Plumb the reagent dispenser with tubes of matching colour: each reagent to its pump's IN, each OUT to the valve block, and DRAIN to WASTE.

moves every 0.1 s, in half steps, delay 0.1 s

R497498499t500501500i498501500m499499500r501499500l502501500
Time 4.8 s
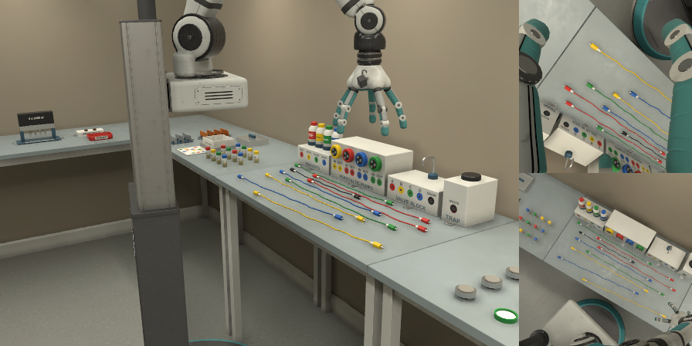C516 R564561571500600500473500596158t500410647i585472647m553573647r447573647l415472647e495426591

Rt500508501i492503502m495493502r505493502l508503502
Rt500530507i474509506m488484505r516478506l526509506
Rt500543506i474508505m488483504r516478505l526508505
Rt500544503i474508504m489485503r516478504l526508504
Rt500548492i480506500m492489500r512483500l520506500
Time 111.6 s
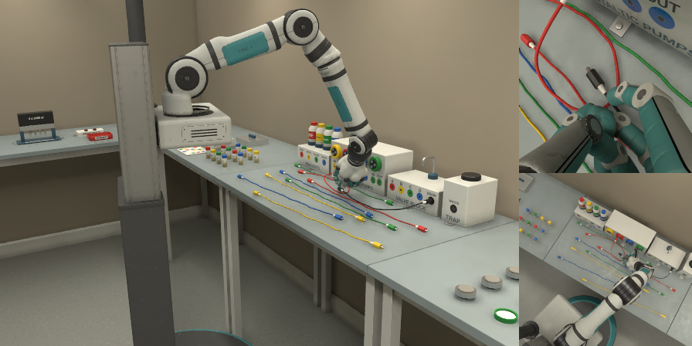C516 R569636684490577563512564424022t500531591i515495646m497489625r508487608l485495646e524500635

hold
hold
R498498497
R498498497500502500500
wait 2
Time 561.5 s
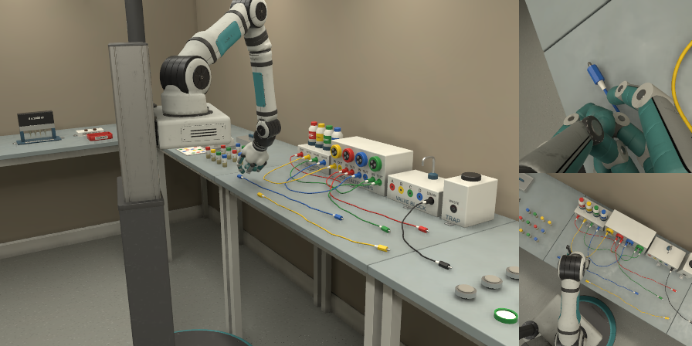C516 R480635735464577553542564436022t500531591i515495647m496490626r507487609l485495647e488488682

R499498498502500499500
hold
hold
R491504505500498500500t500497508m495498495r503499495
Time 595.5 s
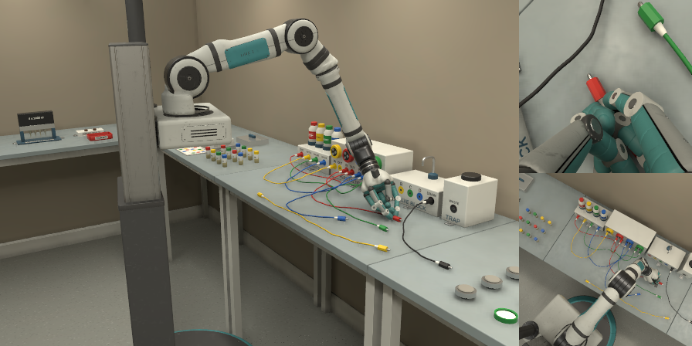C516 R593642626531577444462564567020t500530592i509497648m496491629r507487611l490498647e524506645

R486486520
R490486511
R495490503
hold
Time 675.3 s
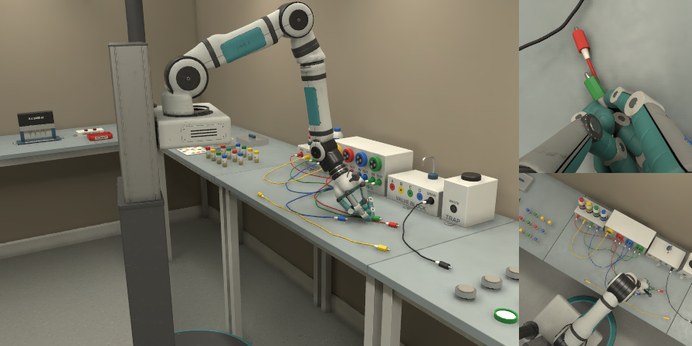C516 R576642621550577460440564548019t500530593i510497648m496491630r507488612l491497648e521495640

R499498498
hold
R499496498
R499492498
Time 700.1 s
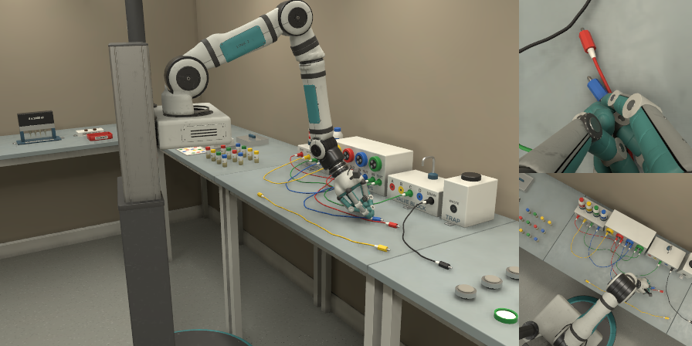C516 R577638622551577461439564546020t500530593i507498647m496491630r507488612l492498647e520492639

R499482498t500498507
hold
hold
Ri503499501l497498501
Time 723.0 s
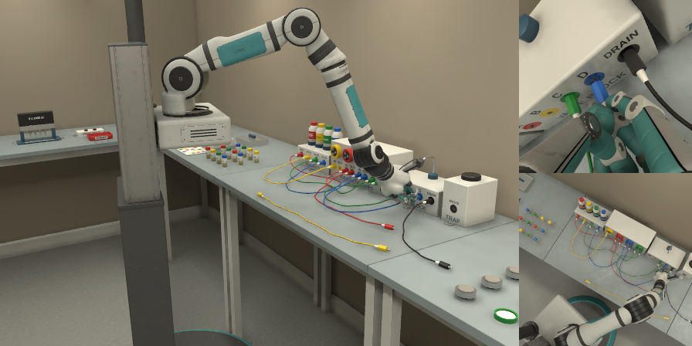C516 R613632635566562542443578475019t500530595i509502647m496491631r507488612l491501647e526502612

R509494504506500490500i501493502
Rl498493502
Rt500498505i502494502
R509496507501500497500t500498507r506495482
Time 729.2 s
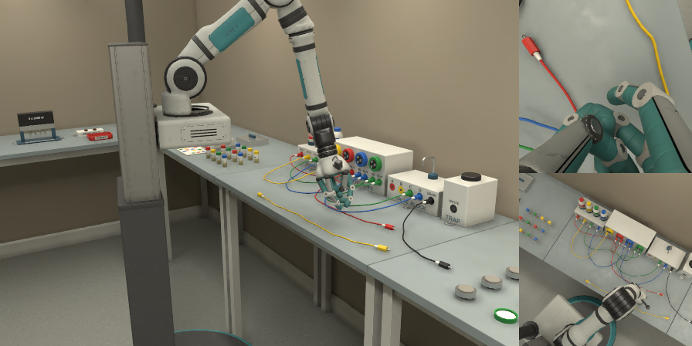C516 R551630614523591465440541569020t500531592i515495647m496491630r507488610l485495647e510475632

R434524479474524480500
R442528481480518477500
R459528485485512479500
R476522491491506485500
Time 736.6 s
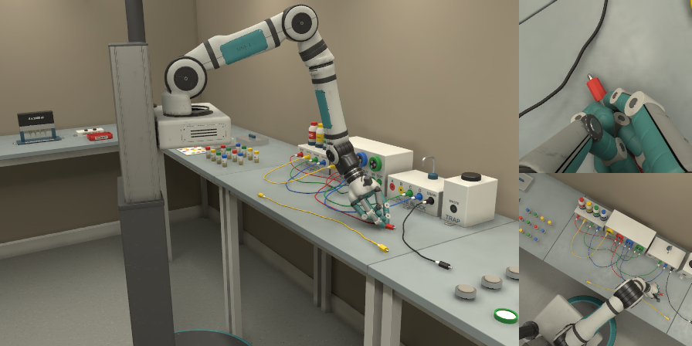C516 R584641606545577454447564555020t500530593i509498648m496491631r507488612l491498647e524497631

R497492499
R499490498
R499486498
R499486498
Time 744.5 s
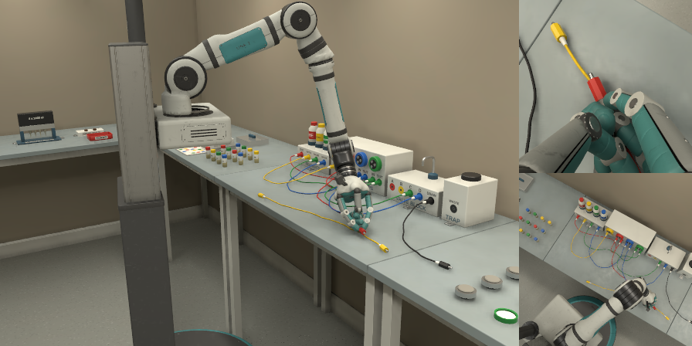C516 R565639596513577437484564575019t500530593i509498647m496491631r507488612l491497647e523495630

hold
hold
R503498498500496500500
R509498499500492500500
R509498499500490500500
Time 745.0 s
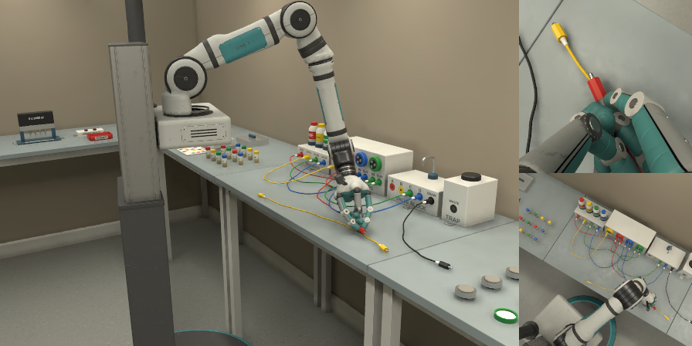C516 R566639595515577437483564575019t500530593i509498647m496491631r507488612l491497647e523495630

R507500500500492500500
R503500501500494500500
hold
hold
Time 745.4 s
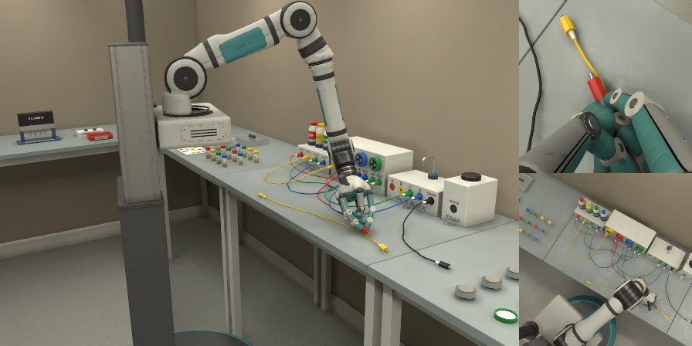C516 R567639596518577438479564574019t500530593i509498647m496491631r507488612l491497647e523495630

hold
R496500498
R493502497
R493506497
R496506498
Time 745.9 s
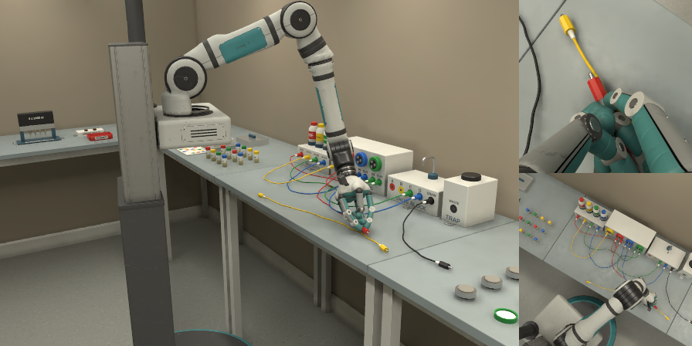C516 R567640596518577438479564574019t500530593i509498647m496491631r507488612l491497647e523495630

R499504498
hold
hold
hold
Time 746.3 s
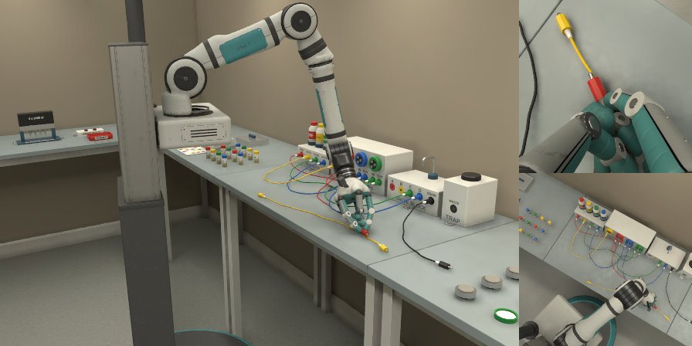C516 R566641596518577438479564574019t500530594i509498647m496491631r507488612l491497647e523496630

Ri497499498m499500500l496499500
Rt500498505i496499498m500499500
Ri496498498
Ri496499498m499499499l497498500
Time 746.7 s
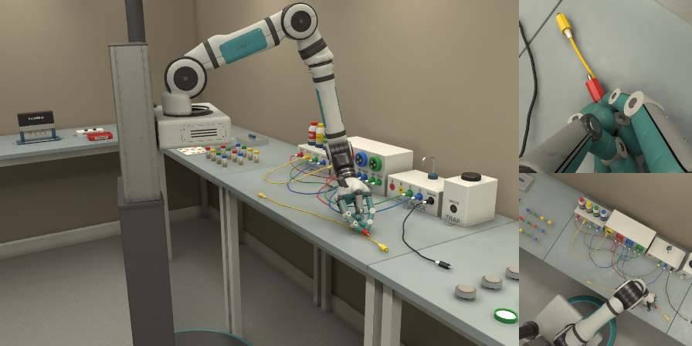C516 R566641596518577438479564574018t500530593i507497646m497492632r507488612l487497647e523496630

Ri499500499l497498500
Rt500498506i501501500l498499500
Rt500498506l498499500
Rt500498507i501501501
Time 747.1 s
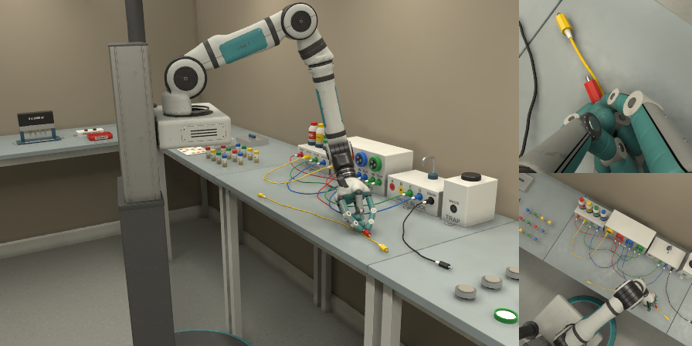C516 R566641596518577438479564574019t500530594i507497646m497492632r507488612l485495647e523496630

Rl498499500
hold
hold
Rt500498505r503497493
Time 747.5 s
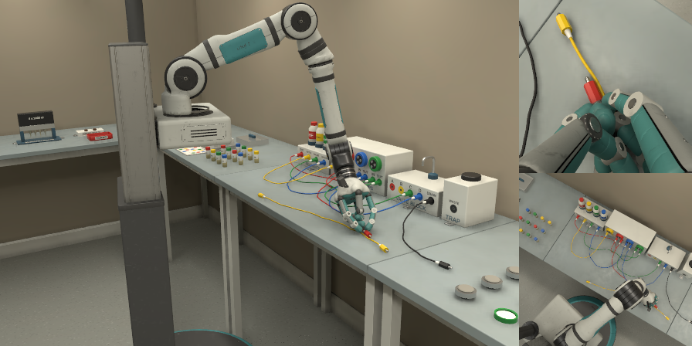C516 R566641596518577438479564574018t500530593i507497647m497492633r507488613l483494647e523496630

Rt500498504i504499500l498499499
hold
Rt500498505
Rt500498506i504499500
Ri504499500
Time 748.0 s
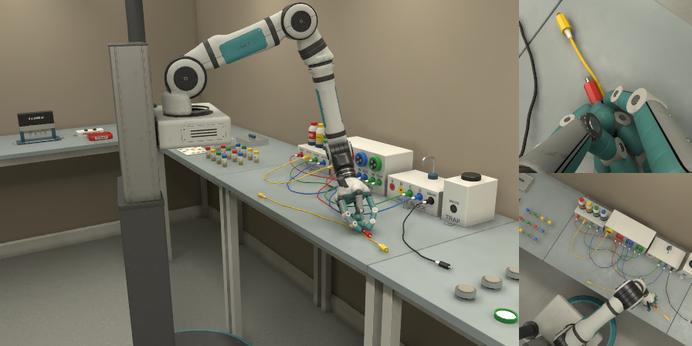C516 R566641596518577438479564574018t500530593i511496647m497492633r507488612l481494646e523496630

Rt500498506
Rt500498506i504499500
Ri504499500
hold
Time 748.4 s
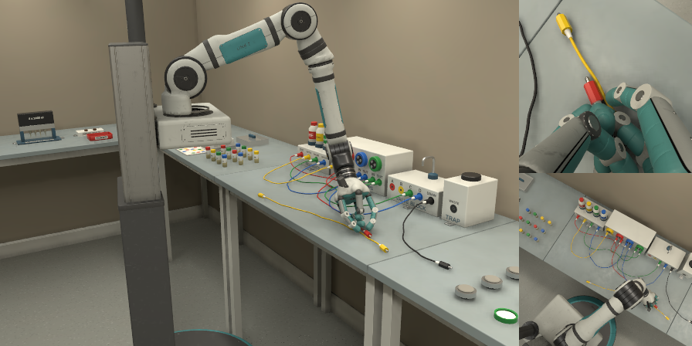C516 R566641596518577438479564574018t500530594i514495646m497492633r507488612l481494646e523496630

Rt500498505i504499500
Rt500498504r504498493
hold
Rt500498505
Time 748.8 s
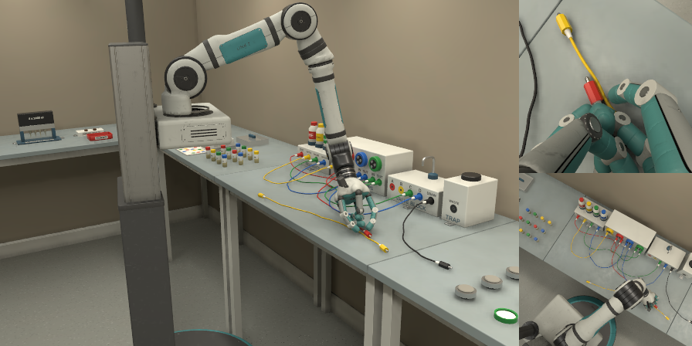C516 R566641596518577438479564574018t500529593i519494646m497492633r507488613l481494646e523496630

R500498500t500498506
R508496509500504500500
R516494519500508500500t500499506
R512496528500506500500t500499506
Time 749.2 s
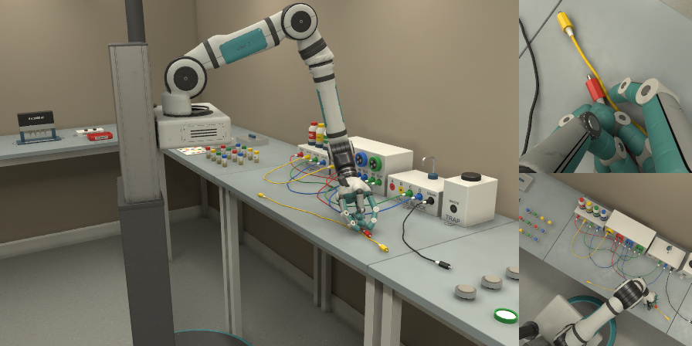C516 R568640597516577438481564574018t500529594i519494646m497492633r507488612l481494646e523497631

R505500532500504500500t500499506r503498493
R500506531
R498508524t500498504m499499498r503497493
R497510507t500497504r503497493
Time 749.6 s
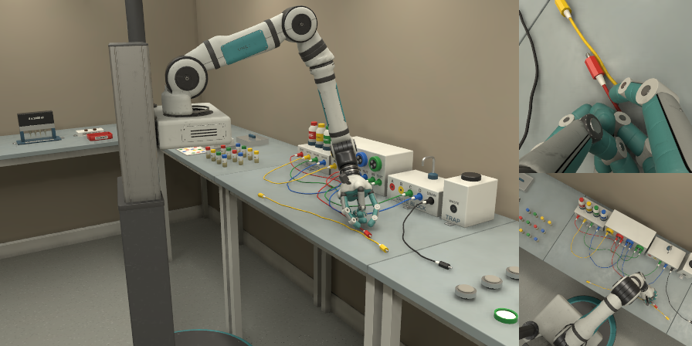C516 R569641604515576437482565574018t500530594i519494646m497492633r507489613l481494646e523498636

R496508486
R495504473
R495500468t500498506
R498500466
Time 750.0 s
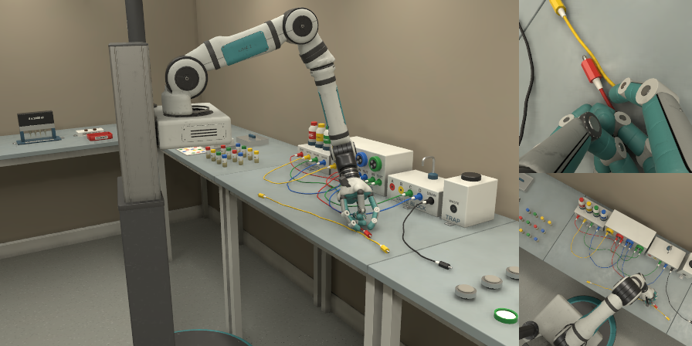C516 R568643599515577437482564574018t500529593i519494646m497492632r507488612l481494646e524499633

R503498466t500499507
R505498469
R505496474r503498493
R502496485
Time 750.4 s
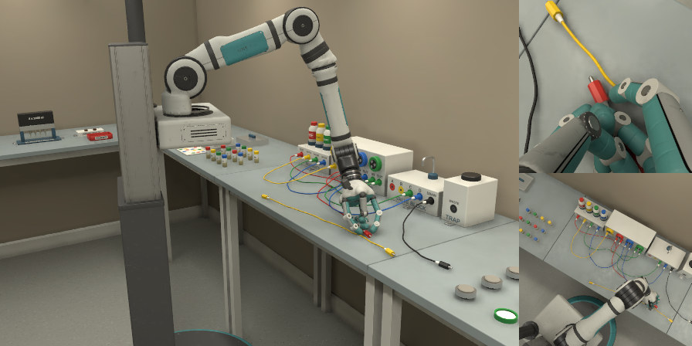C516 R569642594515577437482564574018t500530594i519494646m497492632r507488613l481494646e525499629

Rt500498505i501499501
Rt500497504r503497493
hold
R499500498t500498505i496501500l503501500
Ri496501500
Rt500499506l503501500
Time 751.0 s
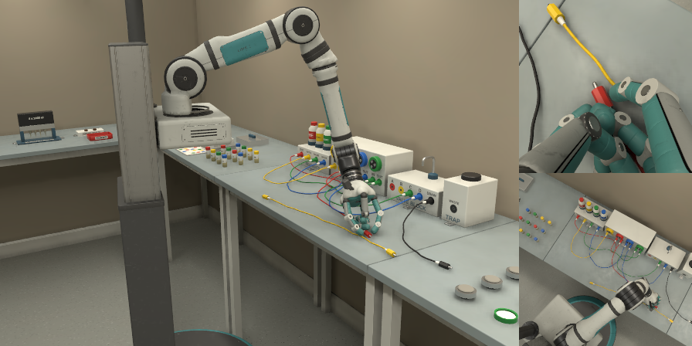C516 R570642593515576437482564574018t500529593i518493647m497492632r507488612l483494646e525499628

Rt500498506i497502500r503498493l503501500
Rt500498506i497502500l503501500
Ri497502500l503501500
Ri497502500l503501500
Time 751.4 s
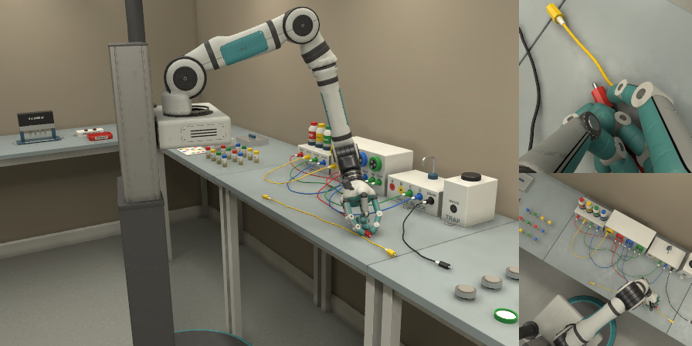C516 R570642593515576437482564574018t500530594i516494648m497492632r507488613l486495646e525499628

Rt500498505i497502500l503501500
Rt500498505l503501500
R499500498i497502500l503501500
Ri497503500l503501500
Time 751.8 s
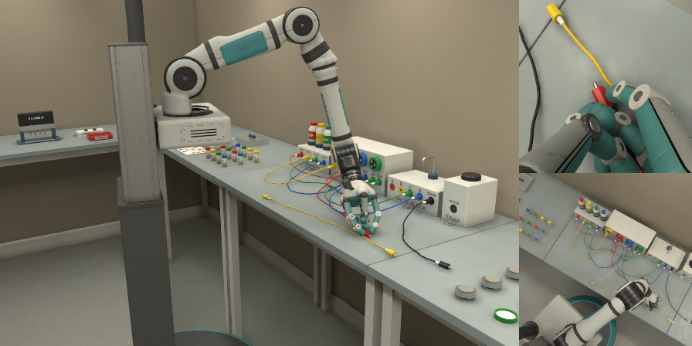C516 R569642593515576437482564574018t500530593i515494649m497492632r507488612l488496647e525499628

Ri498505500l503502500
Rt500498506i498506500
Ri497507499
Rt500498506i497507498l504501499
R499500498
R499498498l505500499
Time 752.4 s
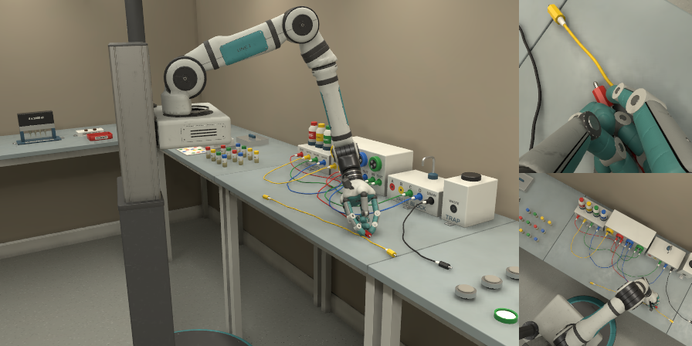C516 R570642593515576437482565574018t500530594i515495650m497492632r507488612l488497648e524498628

R499494498
R499488498
R499482498
R499478498t500498505l502500499
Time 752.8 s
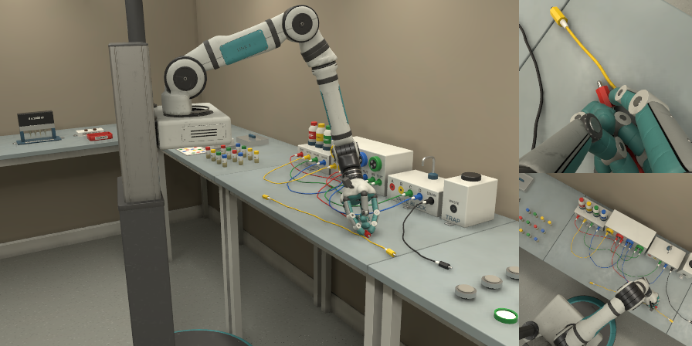C516 R570640593515577437482564574018t500530594i514501649m497492632r507489613l491497648e524496628

R497478499t500498505i498502499l501500499
R497486499t500498506
R499494498
Rl502501499
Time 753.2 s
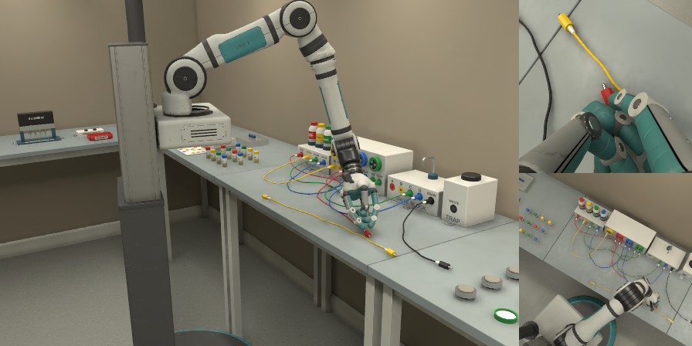C516 R570637593515577437482564574018t500530595i512502648m498492632r507488612l491497648e523494628

hold
Ri502493500l497499500
Rt500498505i502493501
Rt500498504
Ri503497500l497498500
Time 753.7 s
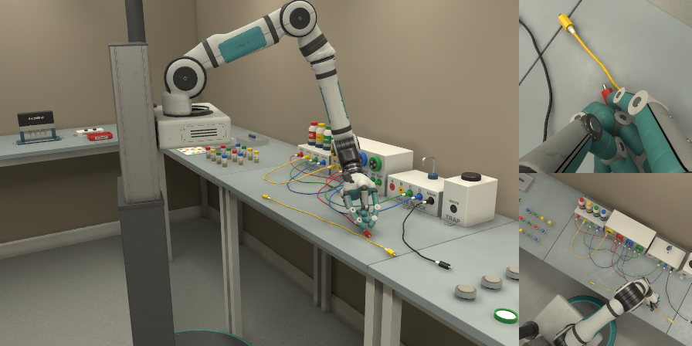C516 R570637593515577437482564574018t500530593i513496648m497492632r507489613l489497648e523494628

Rt500498505i503498500l497499500
Ri503499500l496499500
Rt500498506i504499500
Rt500498506i504499500l496499500
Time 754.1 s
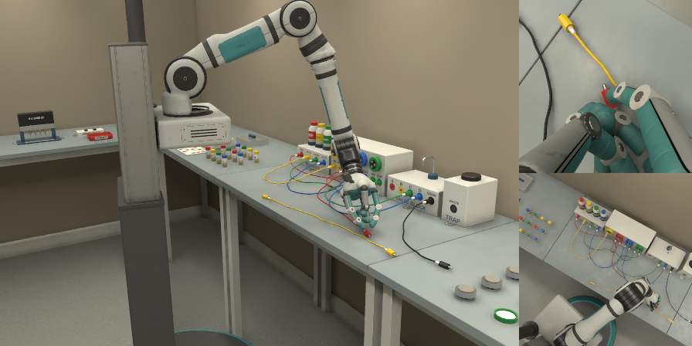C516 R570637593515577437482564574018t500530593i516495648m497492632r507488612l486496647e523494628

Rt500498506
Ri501500499l497499500
Ri499500499l499499500
Rt500498505l500500499
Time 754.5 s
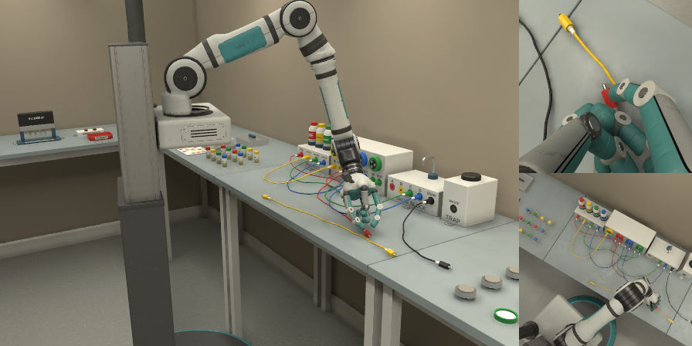C516 R570637593515577437482564574018t500530593i518494647m497492632r507489613l483494647e523494628

Rt500498504
R499500498
R499510498500496500500t500498505
R499522498500492500500
R502522499502492499500t500498506
R507516500502494499500t500499506
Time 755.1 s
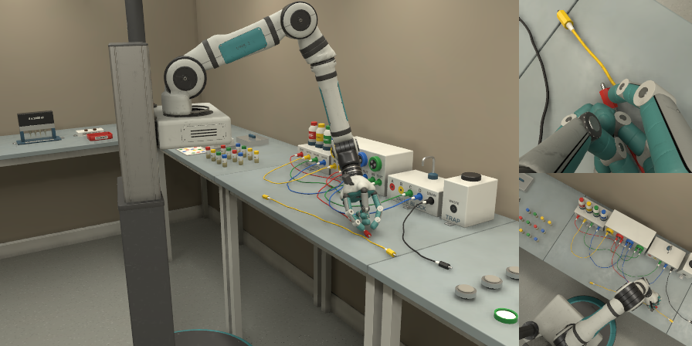C516 R570640593517577438479564574018t500529593i518494647m497492632r507488612l483495646e524497628

R510508501t500499506
R513504502t500499506
R513500502i500501499
Rt500498505
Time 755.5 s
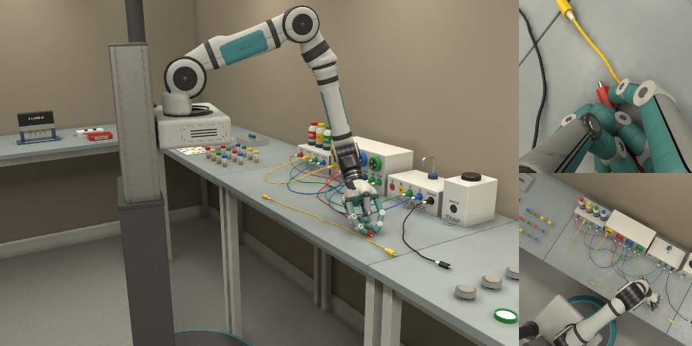C516 R573642593518577439478564574018t500530594i517494647m497492632r507489613l483495646e525499628

R500500500t500497504r503497493
hold
hold
hold
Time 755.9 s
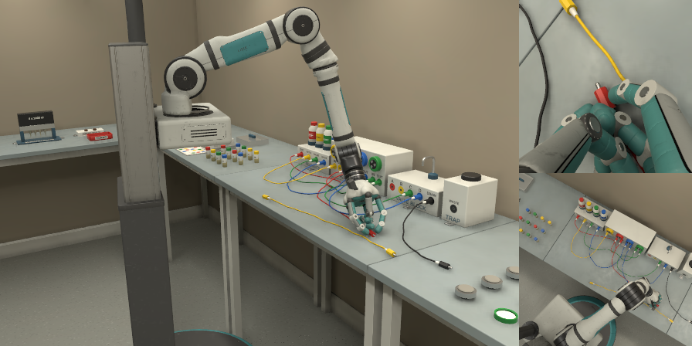C516 R573642594518577439478564574018t500529593i517495646m497492632r507489613l483495646e525499628

Rt500499506
Rt500499506
R497500499t500499506r503498493
R496500500
Rt500498505
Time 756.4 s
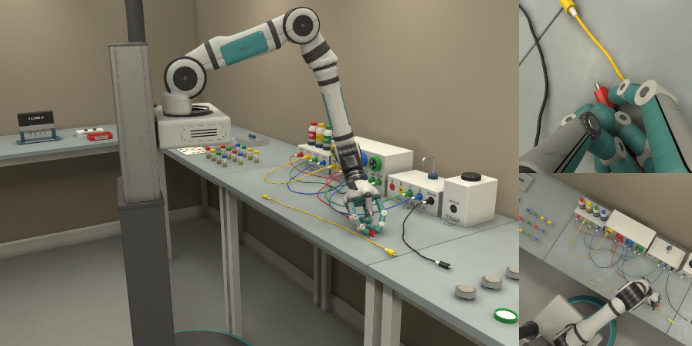C516 R573642594518577439478564574018t500530594i517495646m497492632r507489613l483495646e525499628

Rt500498504r503497493
hold
hold
Rt500498505i496501500l504501500
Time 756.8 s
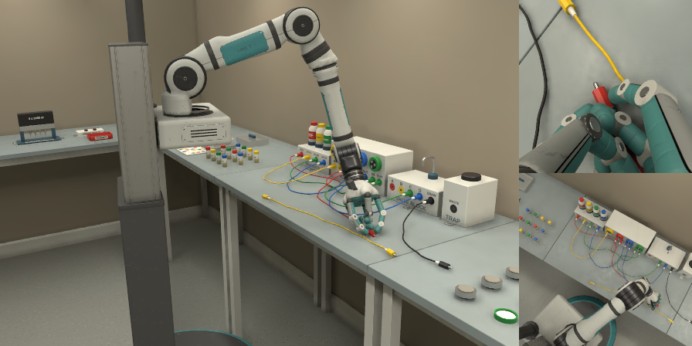C516 R573642594518577439478564574018t500530593i517495646m497492632r507489613l483495646e525499628

hold
Rt500498506
Ri496501500l504501500
Rt500499507i496501500
Rt500499506
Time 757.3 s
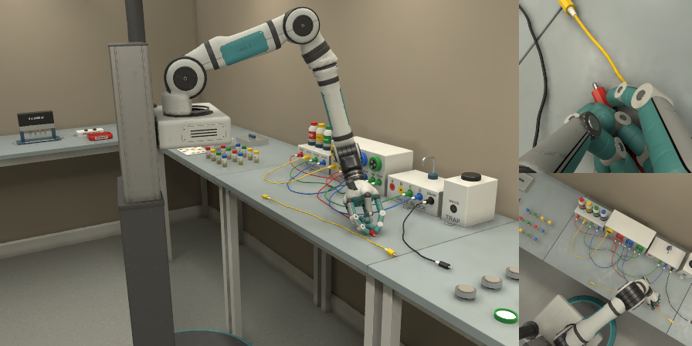C516 R573642594518577439478564574018t500530595i514496647m497492632r507488612l487496647e525499628

Ri496500500l504501500
Rt500498504
Rt500497504
Rr503497493
Ri496500499
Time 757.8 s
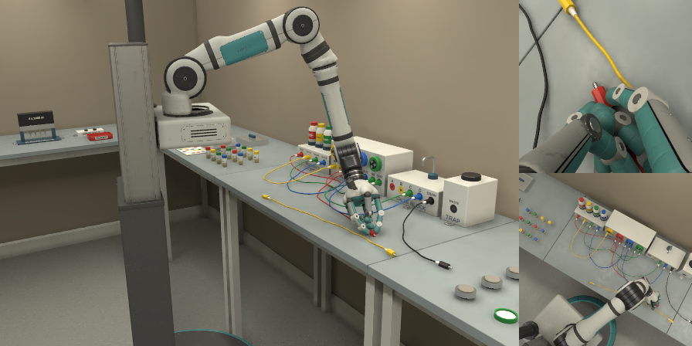C516 R573642594518577439478564574018t500529593i513496649m497492632r507488613l487496649e525499628

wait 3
R498498497
R498494497
R499490498
R499486498
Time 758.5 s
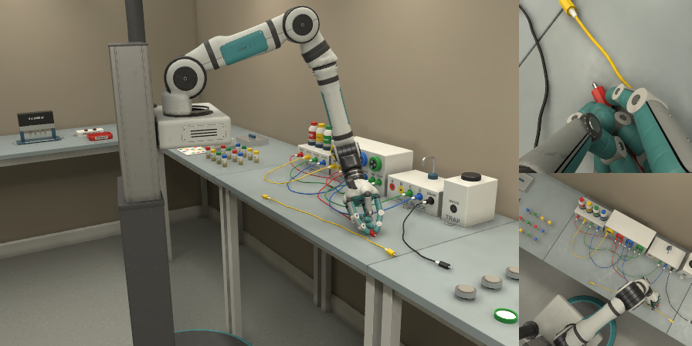C516 R573641594518577439478564574018t500529593i513496649m497492632r507488613l487496649e524498628

R499482498t500498505
R499478498i496500499
R497478499l504501499
Rt500499506
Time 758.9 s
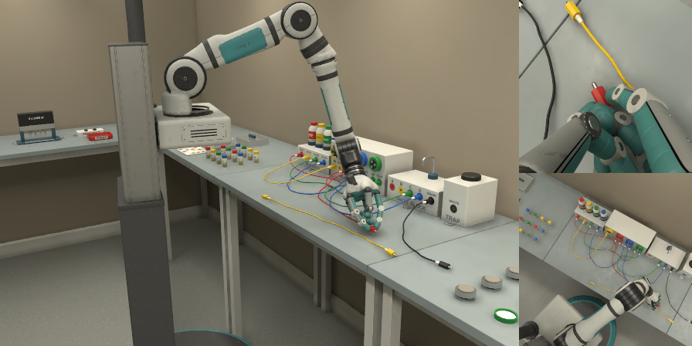C516 R572637594518577439478564574018t500529593i513496649m497492632r507488613l487496649e523495628

hold
R499498498t500499507i496500499
hold
R496498498
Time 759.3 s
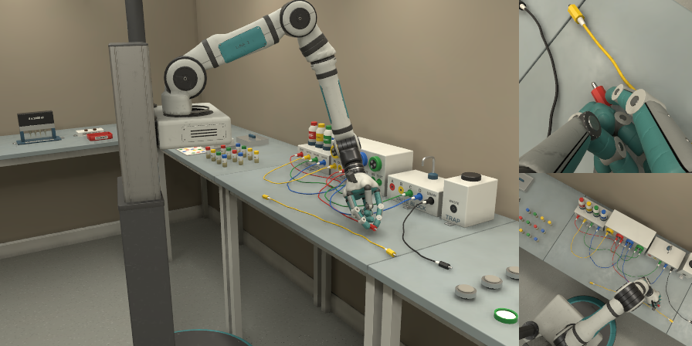C516 R573637594518577439478564574018t500530594i513495650m497492632r507489613l487497650e523494628

R481498495500506500500
R464496491500510500500
R445494486500514500500
R432494484501516502500
